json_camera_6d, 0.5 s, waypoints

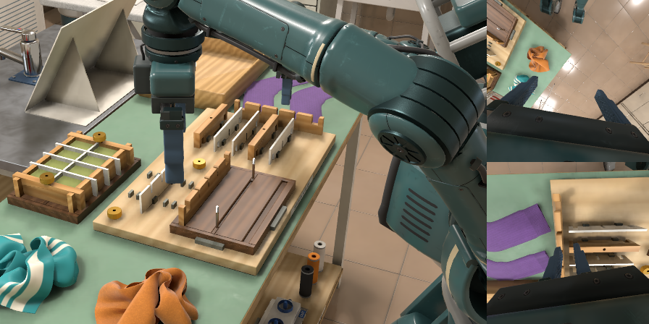R 107 -162 1712, -3 85 52, -17 51 -84, 22. L -82 -19 835, -3 85 52, 5 52 -85, 110. Base. Camera 867, 3 -85 -52
{"right": {"position": [0.107, -0.162, 1.712], "rotation": [0.985, 0.113, -0.134, -0.173, 0.508, -0.844], "gripper": 0.022}, "left": {"position": [-0.082, -0.019, 0.835], "rotation": [0.998, -0.004, 0.061, 0.054, 0.521, -0.852], "gripper": 0.110}, "base": [0.000, 0.000, 0.000]}

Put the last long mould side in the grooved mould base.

{"right": {"position": [0.115, -0.156, 1.735], "rotation": [0.926, 0.214, -0.310, -0.376, 0.478, -0.794], "gripper": 0.022}, "left": {"position": [-0.082, -0.019, 0.836], "rotation": [0.998, -0.004, 0.061, 0.054, 0.521, -0.852], "gripper": 0.110}, "base": [0.000, 0.000, 0.000]}
